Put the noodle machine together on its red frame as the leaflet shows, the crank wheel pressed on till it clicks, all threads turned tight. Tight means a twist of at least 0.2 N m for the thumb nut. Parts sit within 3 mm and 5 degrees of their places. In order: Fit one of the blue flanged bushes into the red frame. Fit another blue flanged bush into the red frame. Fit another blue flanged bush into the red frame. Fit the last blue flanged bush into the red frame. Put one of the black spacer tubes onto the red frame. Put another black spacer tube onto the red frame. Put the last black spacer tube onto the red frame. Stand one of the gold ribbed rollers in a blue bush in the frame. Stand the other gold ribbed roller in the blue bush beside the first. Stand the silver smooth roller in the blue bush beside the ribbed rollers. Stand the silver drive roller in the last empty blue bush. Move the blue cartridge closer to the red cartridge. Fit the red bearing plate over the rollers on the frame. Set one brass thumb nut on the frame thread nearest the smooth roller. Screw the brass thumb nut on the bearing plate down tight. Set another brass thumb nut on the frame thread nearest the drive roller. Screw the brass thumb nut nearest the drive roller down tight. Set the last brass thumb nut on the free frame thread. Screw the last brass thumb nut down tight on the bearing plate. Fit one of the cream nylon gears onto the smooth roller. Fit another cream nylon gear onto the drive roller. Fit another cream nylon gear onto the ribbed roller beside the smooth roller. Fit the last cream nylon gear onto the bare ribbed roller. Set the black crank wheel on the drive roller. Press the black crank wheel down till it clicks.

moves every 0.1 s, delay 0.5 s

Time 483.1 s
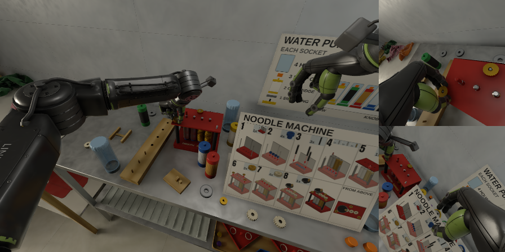C543 R568556329500600500484500599035t515522625i524572626m507571625r490540566l478539559e628533260 L488605372500600500550500413017t517470625i523438625m506437625r490460561l479460555e435548314 E501543

L497500500501540500500r500499499l500499499e488503495
L497500501501526499500
L498500501501511499500
Lt498487496r499499499l500500499
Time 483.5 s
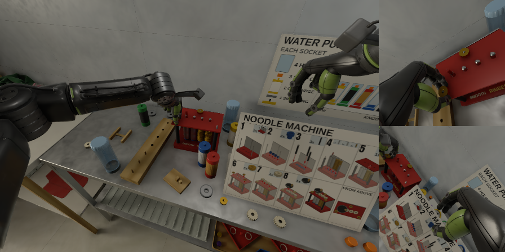C543 R568556329500600500484500599035t515522625i524572626m507571625r490540566l478539559e628533260 L488605371500600499482499402017t516470625i523438625m506437625r490459558l479460553e418549310 E501543

hold
L498500501500499500500t498489497i500504499m500504499
L498500501500497500500t499496499i500502500m500502500
L498500501500494500500t500501500i500499500m500499500r501501501l500500501
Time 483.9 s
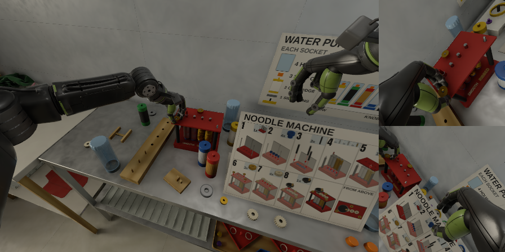C543 R568555329500600500484500599035t515522625i524572626m507571625r490540566l478539559e628533260 L488605371500600500439500421017t516470624i523438625m506437625r490458557l478458552e412549307 E501543

L498501501499481500500t500503500i500497500m500497500e504502502
L497500500499466501500t500503500i500495500m500496500
L498500500500457501500
L499500500500453500500m500498500
L499500500500452500500i499498500m500498500
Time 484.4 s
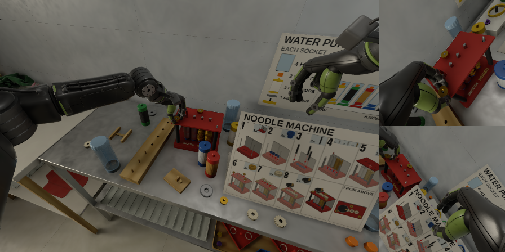C543 R568555329500600500484500599035t515522625i524572626m507571625r490540566l478539559e628533260 L488605371500600500439500420018t516470624i524438625m506437625r490457556l478459551e412550307 E501543

L499500500500451500500
L499500499499451500500
L499500498499452501500e547498508
L499499499499452501500
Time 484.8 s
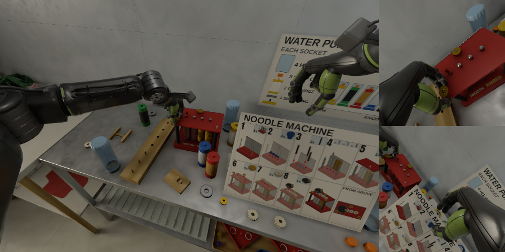C543 R568556329500600500484500599035t515522625i524572626m507571625r490540566l478539559e628533260 L488605372500600499477499403025t516474624i524435625m506433625r491458557l478459552e416549308 E501543

L500499500499452500500t505497500m500501500e552502503
L501499500500454500500t509496500
L500500499499456501500i501499500
L499500497499465500500t501499500r500501502l500500501
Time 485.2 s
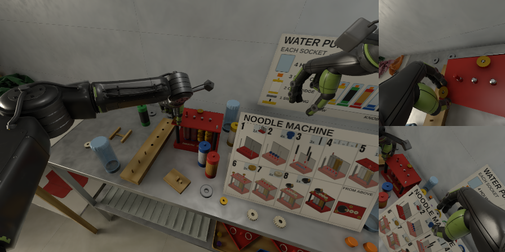C543 R568556329500600500484500599035t515522625i524572626m507571625r490540566l478539559e628533260 L488605372501600500546500411029t514476625i523433625m506432625r491458557l478459552e431549313 E501543

L499500497500481500500
Lt500501500
Lt500501500l501500501
hold
